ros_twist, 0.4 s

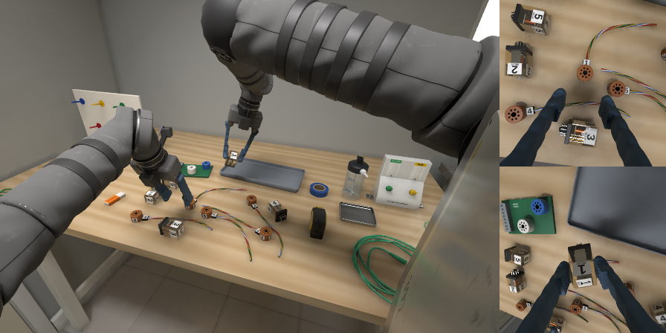R 618 -402 939, 24 14 -96, -70 -66 -27, 34. L 611 -170 900, 17 -37 -91, -91 -40 -1, 50. Camera 127 107 1292, 56 -67 -49, -76 -65 2

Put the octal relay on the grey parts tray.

right_twist: {linear: {x: -0.017, y: -0.108, z: -0.019}, angular: {x: -0.52, y: -0.47, z: 0.20}}
right_gripper: {position: 0.024}
left_twist: {linear: {x: -0.063, y: 0.115, z: 0.063}, angular: {x: 0.00, y: 0.00, z: 0.00}}
left_gripper: {position: 0.050}
